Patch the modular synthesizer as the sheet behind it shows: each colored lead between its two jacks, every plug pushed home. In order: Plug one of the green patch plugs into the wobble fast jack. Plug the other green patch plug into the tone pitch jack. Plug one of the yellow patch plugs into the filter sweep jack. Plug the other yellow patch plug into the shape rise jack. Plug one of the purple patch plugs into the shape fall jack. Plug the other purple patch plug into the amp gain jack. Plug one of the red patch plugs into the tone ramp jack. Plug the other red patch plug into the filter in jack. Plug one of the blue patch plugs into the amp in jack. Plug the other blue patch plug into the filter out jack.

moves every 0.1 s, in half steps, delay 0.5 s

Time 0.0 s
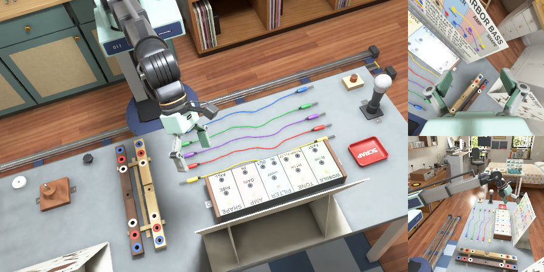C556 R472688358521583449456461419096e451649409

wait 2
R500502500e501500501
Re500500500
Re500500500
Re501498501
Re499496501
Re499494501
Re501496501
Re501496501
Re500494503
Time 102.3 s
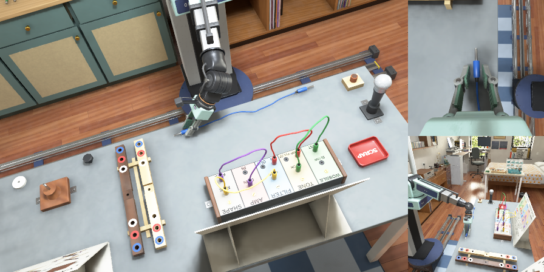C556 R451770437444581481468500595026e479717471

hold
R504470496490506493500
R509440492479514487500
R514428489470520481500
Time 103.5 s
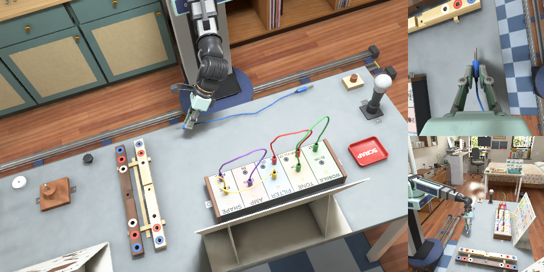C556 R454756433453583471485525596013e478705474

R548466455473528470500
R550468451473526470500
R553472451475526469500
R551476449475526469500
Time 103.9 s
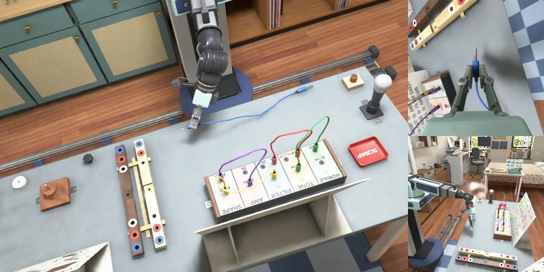C556 R461748427462585463506542591013e479698473

R551478449475526469500
R550480451476524467500
R548484452475522466500
R548488452476522464500
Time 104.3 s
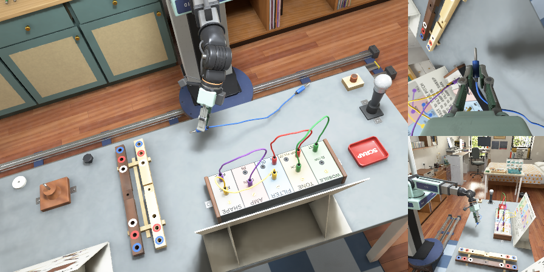C556 R469742419471585455529552580013e482693470

R547492454476522464500
R544496457478520463500
R540498458478518460500
R537500461479516459500
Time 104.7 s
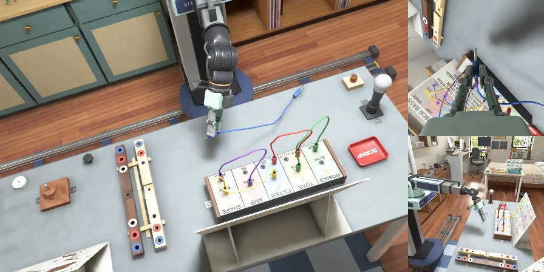C556 R478738410479582447551555566013e485690466

R536502462479516459500
R533506465482516459500
R530510468483514457500
R527512471486512455500
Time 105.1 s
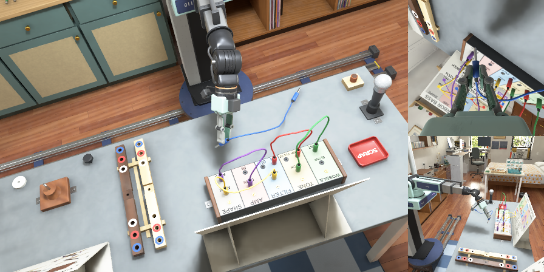C556 R486737402489578438571550550013e488691463

R524512473488510453500
R521516476489510455500
R519520476490508456500
R514522480495506466500
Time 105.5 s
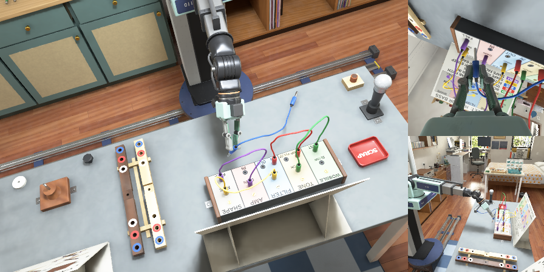C556 R492737396500572430584538538013e487694461

R509522486497504477500
R506516492
hold
hold
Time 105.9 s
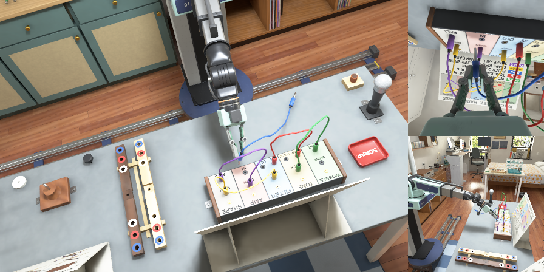C556 R497740391515563424595513529013e485700459

hold
R501514501
R501526501
R501536501
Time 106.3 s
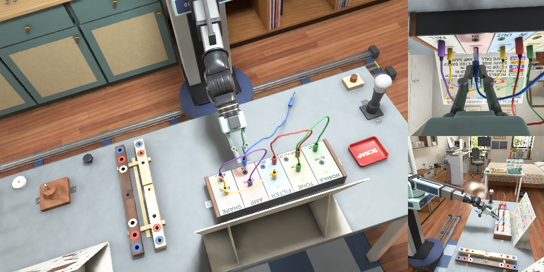C556 R498743388521559422596501527013e483705457

R500534500
R500522500
R500512500
hold
hold
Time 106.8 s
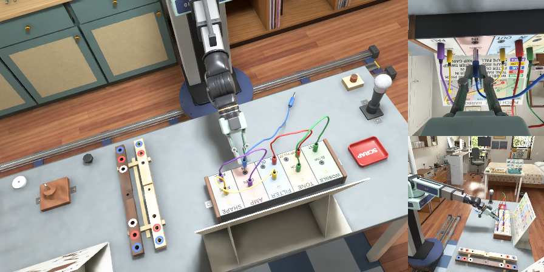C556 R498745389521559422596501527013e483707457

R500518500
R500534500
R500550500501498499500
R501552499501498499500
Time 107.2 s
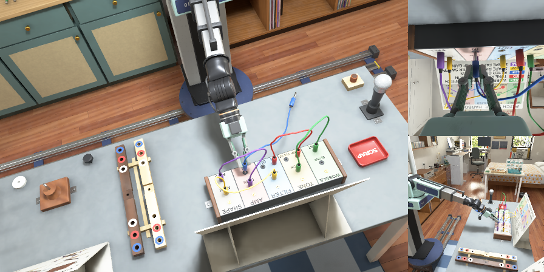C556 R498750388521559422596501527013e483711457

R501548499
hold
R503516500
R503506500
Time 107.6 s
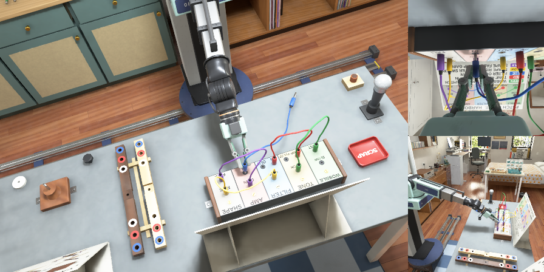C556 R498752389521559422596501526013e483713457

R503504500
hold
hold
R500500500500500500500
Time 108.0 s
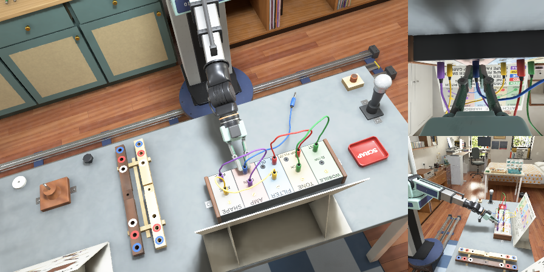C556 R498755389522556420596500527013e483718457

hold
hold
hold
R500500500500500500510
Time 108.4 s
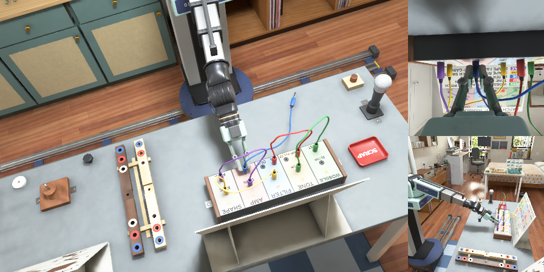C556 R498755388522558421596500527013e483716457

R500500500500500500509
hold
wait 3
R498488530511496492500
R495476558520494480500
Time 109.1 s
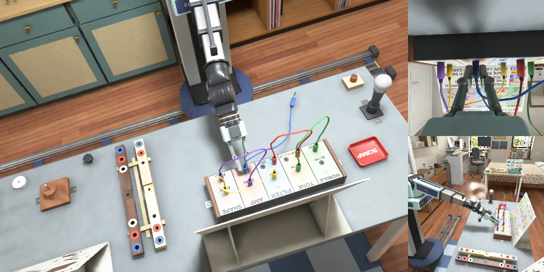C556 R498755388522558421596500527022e483716457

R495470569527492473500
R501474564530492471500
R507478552533492471500
R511480551537492472500
R514482554540492475500
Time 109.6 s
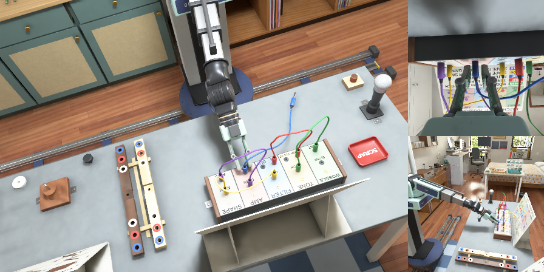C556 R498754391524560424596497528022e482716458

R519482554540494478504
R522486554541496482500
R526486555543496483500
R531490557545496486500
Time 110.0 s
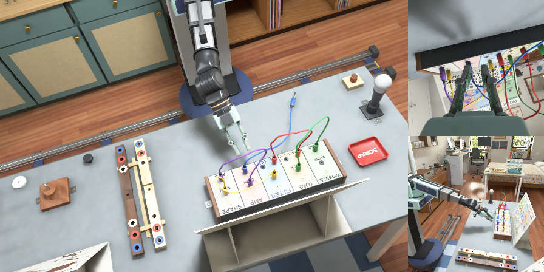C556 R498750402538567437592475529022e475708463

R535492558545498489500
R541494558545498492500
R545498560545500495500
R550502560547500499500
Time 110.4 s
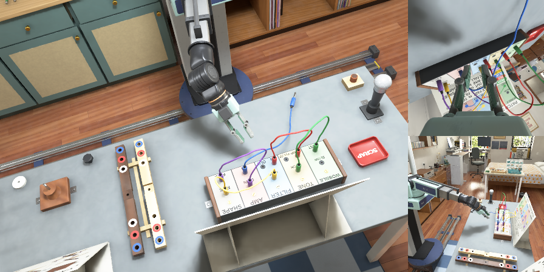C556 R502747411549575455587457524026e472702462

R553504560547502502500
R556506560545502506500
R560508558544502507500
R560512556544502510500
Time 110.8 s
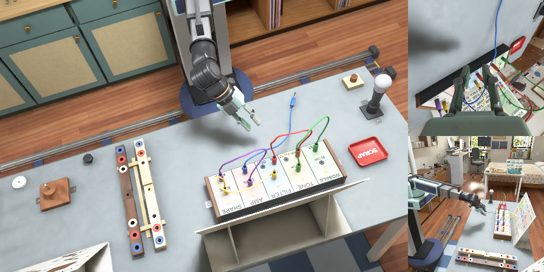C556 R508745422555580477584446512026e474697460

R562516554545504512500
R560518550544504516500
R560520547542504517500
R556524543539504520500
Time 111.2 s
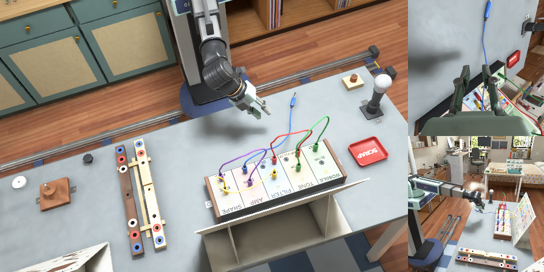C556 R517746432553585499585447496026e482696458

R555526539539504523500
R549528533537504526500
R545530526537504529500
R538532522532504533500
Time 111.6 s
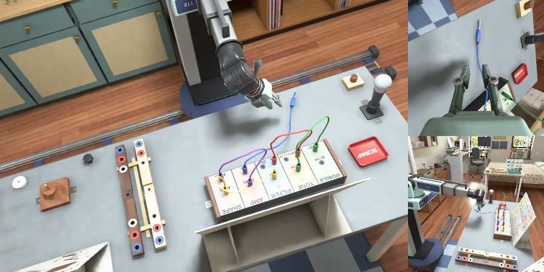C556 R528749442547586521588457481026e494697455

R532534516529502533500
R523534511521502527500
R516530507513500516500
R507520504506500509500
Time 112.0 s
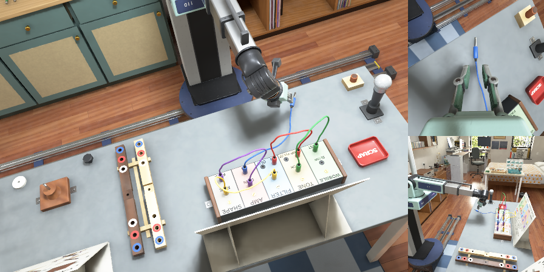C556 R538753448535585540592475470026e508701450

hold
hold
hold
R507526521500498500500
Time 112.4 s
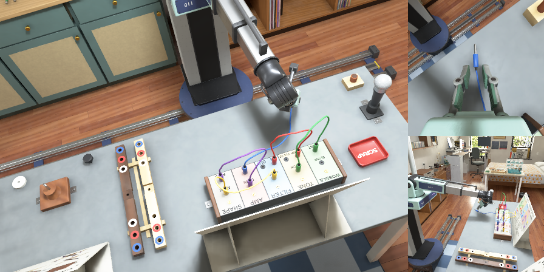C556 R543759451521582553594498466026e521708444

R512548538500496500500
R511554537
R506538520
R501522504
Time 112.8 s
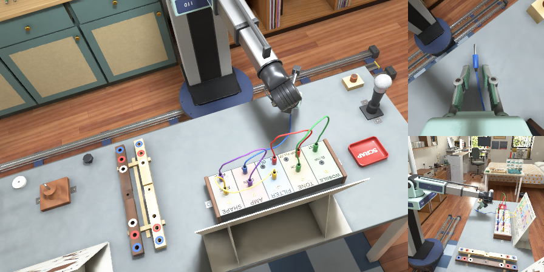C556 R544761452519582554594500466026e523710444

hold
hold
R500502500500500500474
hold
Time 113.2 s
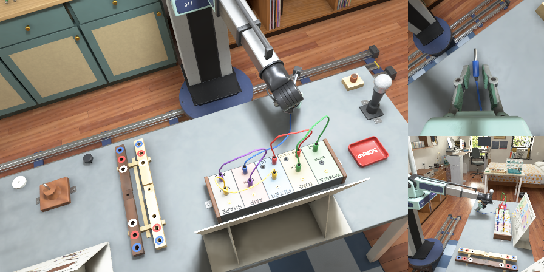C556 R545768457518582555595501468026e525716448

hold
hold
hold
hold
hold
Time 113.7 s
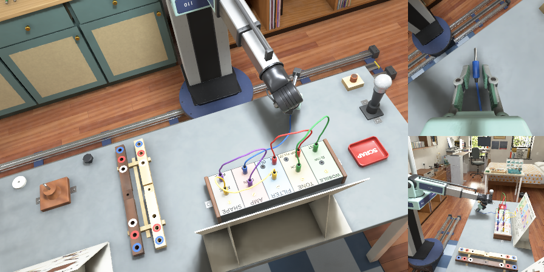C556 R545770457518582555595500468026e525718448

hold
R493468493493498490500
R487438487485498479500
R480422477476498470500
R478430472472498466500
R473438462468498467500
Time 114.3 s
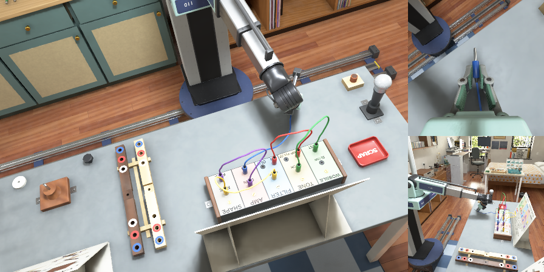C556 R545770457518582554595500468013e525718448

R469444455465498470500
R466446446463498474500
R464450440462496476500
R461454432459496478500
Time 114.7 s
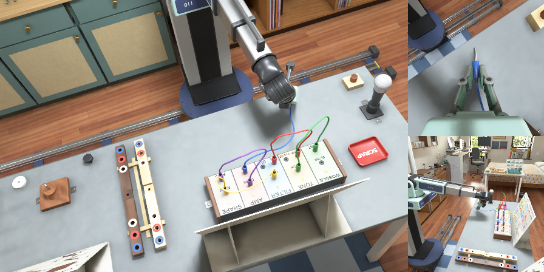C556 R543760454528584547594485470013e520710450

R458458429456496481500
R460460425456496484500
R458464423456496487500
R458470423456498490500
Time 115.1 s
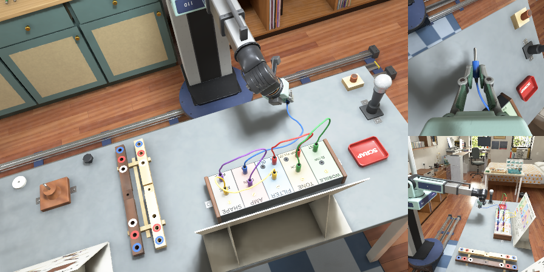C556 R538750446543586530590463477013e508700453

R460474425453498493500
R462480428453498495500
R464484429453500498500
R467488432453502501500
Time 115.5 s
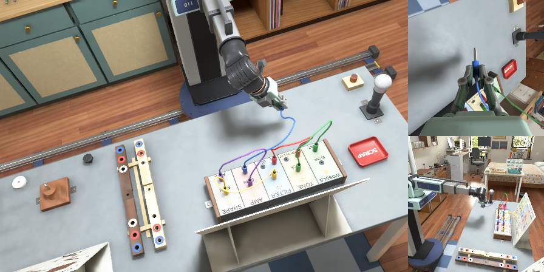C556 R531743433552585509586449491013e497693453

R469492435453502504500
R472496440455502508500
R474500445455504511500
R478502449456504512500
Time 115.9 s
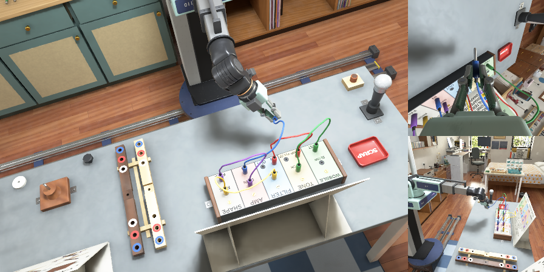C556 R524738420556582487583445507013e489691452

R479504453456506515500
R483506457457506519500
R485510462460506522500
R488510467463508525500
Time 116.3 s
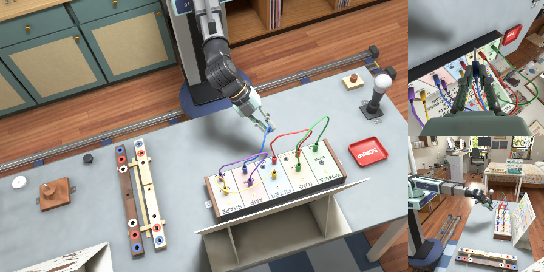C556 R518737409553577464585451521013e485692454

R489514469464510527500
R492518472466510531500
R493520473469510531500
R497522477476508524500
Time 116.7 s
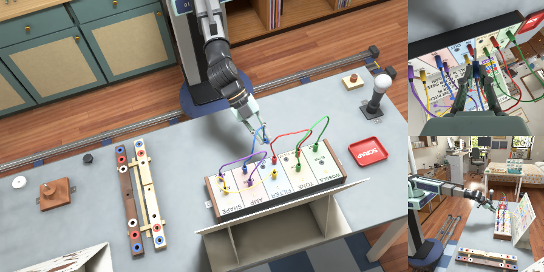C556 R515738401545569443589466530013e485696457

R502520484484506515500
R500514492
hold
hold
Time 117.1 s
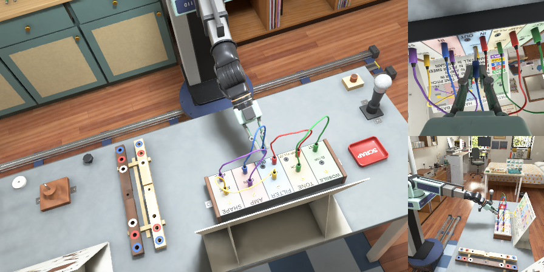C556 R513740395530562427595489530013e490701460

hold
hold
hold
R499500499
